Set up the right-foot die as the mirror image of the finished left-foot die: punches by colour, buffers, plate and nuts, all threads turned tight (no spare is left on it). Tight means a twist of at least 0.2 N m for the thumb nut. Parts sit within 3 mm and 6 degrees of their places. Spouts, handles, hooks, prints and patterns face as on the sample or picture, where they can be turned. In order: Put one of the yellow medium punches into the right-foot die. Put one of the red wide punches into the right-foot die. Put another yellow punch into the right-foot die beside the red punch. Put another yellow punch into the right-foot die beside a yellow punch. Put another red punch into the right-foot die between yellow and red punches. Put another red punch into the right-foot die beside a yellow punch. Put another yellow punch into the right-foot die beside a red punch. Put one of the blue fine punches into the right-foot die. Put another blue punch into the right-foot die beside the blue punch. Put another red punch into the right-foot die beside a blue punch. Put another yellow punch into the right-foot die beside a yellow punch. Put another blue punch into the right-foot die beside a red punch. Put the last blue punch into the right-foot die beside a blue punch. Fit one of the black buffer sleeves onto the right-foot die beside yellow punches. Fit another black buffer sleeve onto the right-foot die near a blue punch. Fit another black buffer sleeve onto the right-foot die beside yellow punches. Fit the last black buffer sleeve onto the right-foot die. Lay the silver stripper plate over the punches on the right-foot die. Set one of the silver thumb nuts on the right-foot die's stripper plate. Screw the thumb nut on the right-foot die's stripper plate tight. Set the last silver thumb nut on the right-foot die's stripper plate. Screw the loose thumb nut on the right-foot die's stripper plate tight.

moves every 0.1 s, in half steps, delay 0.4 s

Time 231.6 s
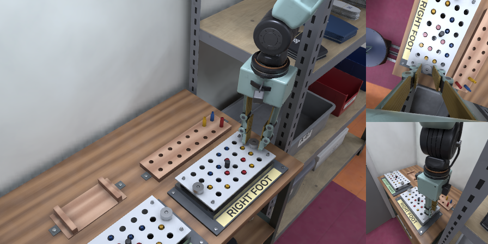C542 R552688442500600500408500539037e604501414

R500500500500420500500
R500500500500420500500
R500498500500418500500
R500500500500418500500
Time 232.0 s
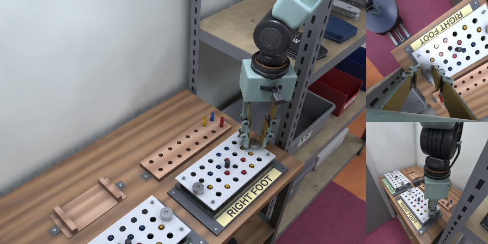C542 R552688442500600500404500471037e604501415

R502500499500418500500
R500500500500418500500
R500500500500420500500
R500500500500420500500
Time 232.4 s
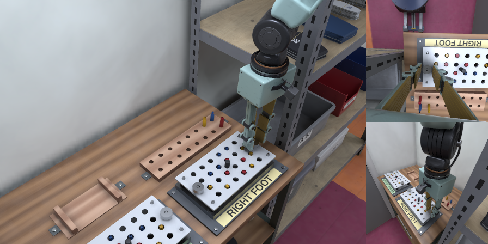C542 R552688442500600500432500427037e604501415

R500500500500418500500
R500500500500418500500
R500500500500418500500
R500500500500418500500
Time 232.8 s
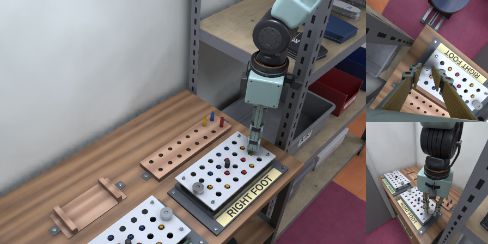C542 R553688442500600500494500400037e604501414

R500500500500420500500
R500500500500420500500
R500500500500418500500
R500500500500418500500
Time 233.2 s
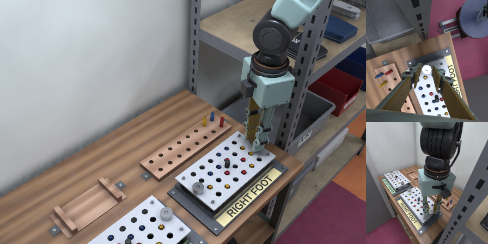C542 R553688442500600500553500415037e604501414

R500500500500420500500
R500500500500440500500
R500500500500472500500
hold
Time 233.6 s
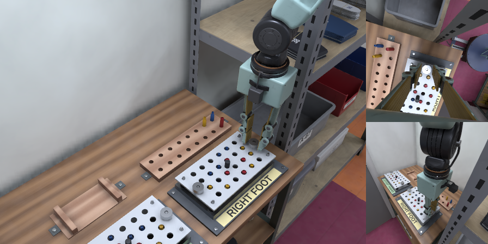C542 R553688442500600500592500461037e604501414

hold
hold
hold
hold
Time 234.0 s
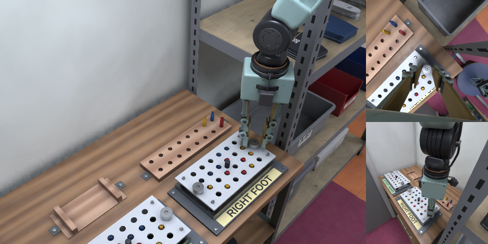C542 R553688442500600500599500487037e604501414

R500502500
hold
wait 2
R498500501500500500486
hold
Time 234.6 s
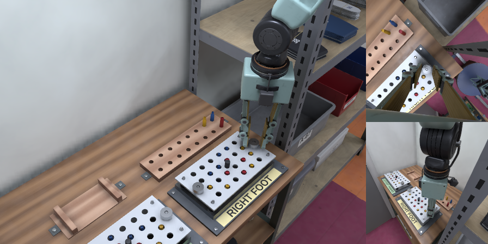C542 R553688442500600500599500487037e604501414

R500500500
hold
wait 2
R500500500500504500494
R500498500500518500500
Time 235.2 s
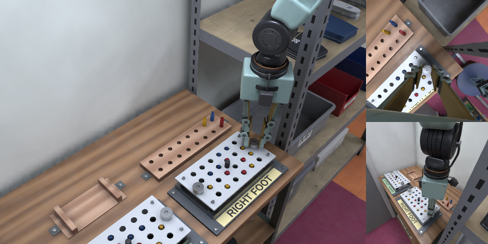C542 R552688442500600500599500487027e604501414

R500498500500534500500
R500498500500556500500
R500498500500572500500
R500498500500580500500
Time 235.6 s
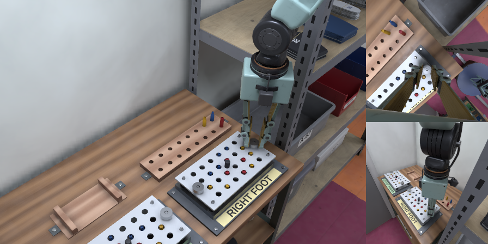C542 R552688442500600500599500484027e604501414

R500498500500580500500
R500498500500580500500
R500498500500580500500
R500498500500580500500
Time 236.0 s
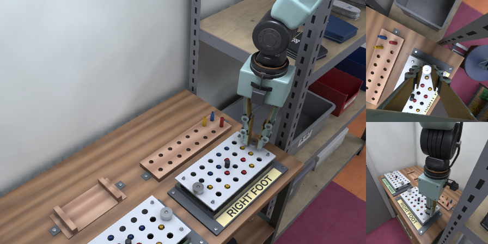C542 R552688442500600500582500443026e604501415

R500498500500580500500
R500498500500580500500
R500498500500580500500
R500498500500582500500
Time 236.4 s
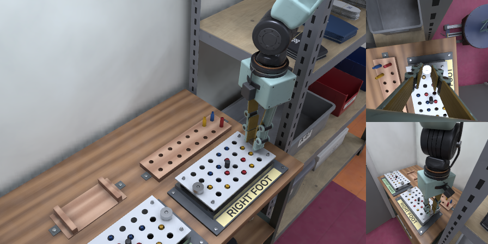C542 R552688442500600500528500404026e604501415

R500498500500580500500
R500498500500580500500
R500498500500580500500
R500498500500578500500
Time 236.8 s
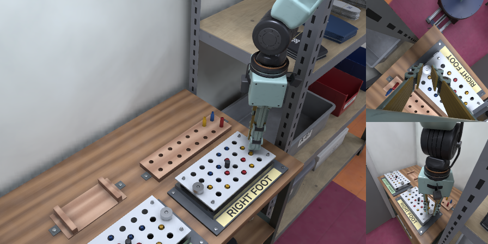C542 R552688442500600500468500405026e604501415

R500498500500574500500
R500498500500572500500
R500498500500570500500
R500498500500568500500
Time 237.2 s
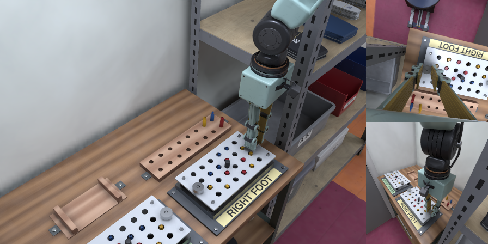C542 R552688442500600500425500434026e604501415

R500498500500568500500
R500498500500562500500
R500500500500480500500
hold
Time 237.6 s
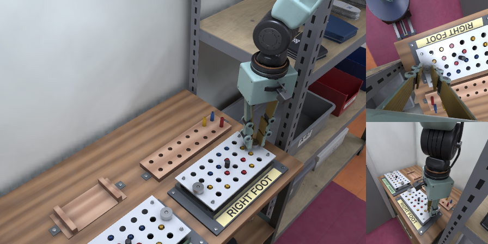C542 R552688442500600500402500481026e604501415

hold
hold
hold
R500500500500514500500
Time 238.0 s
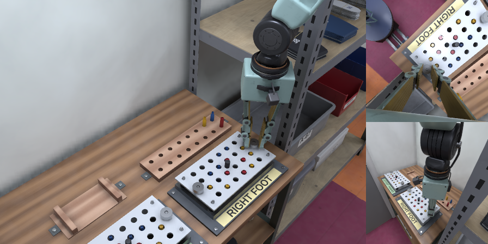C542 R552688442500600500400500493026e604501415

R500500500500526500500
R500500500500524500500
hold
hold
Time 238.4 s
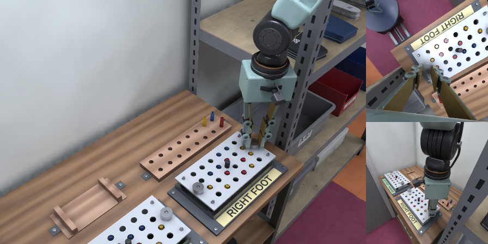C542 R552688442500600500400500494026e604501415

R500500500500504500523
hold
hold
hold
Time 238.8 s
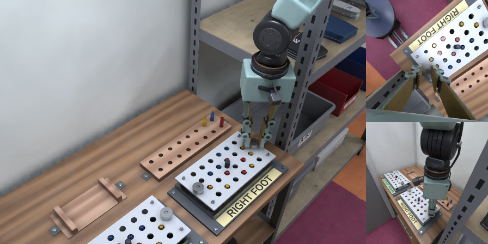C542 R552688442500600500400500502026e604501415

hold
hold
R500498500
R500486500
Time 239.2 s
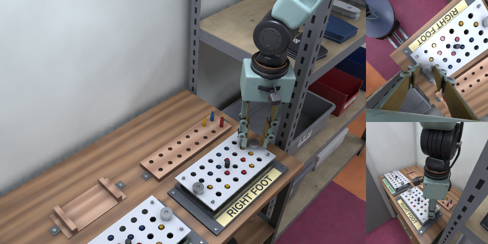C542 R552688442500600500400500504050e604501415

R500466500
R497438500
R490416497
R468408495
R445414492
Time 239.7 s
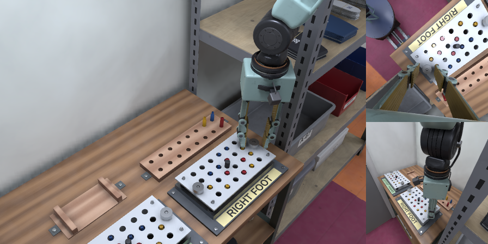C542 R552686442500600500400500504050e606499414

R429428490
R426440489
R440458491
R461476495
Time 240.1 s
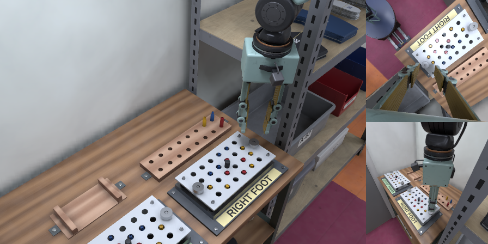C542 R548669441499600500400499504050e612490408

R483490498
R493496498
hold
hold
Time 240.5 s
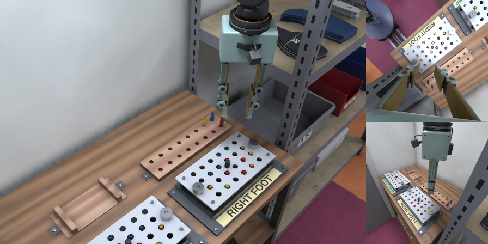C542 R534657439501600500400501504050e610490404

hold
hold
hold
hold
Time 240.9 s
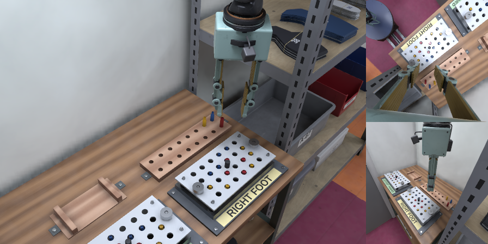C542 R533656439500600500400500504050e610490404

hold
hold
hold
hold
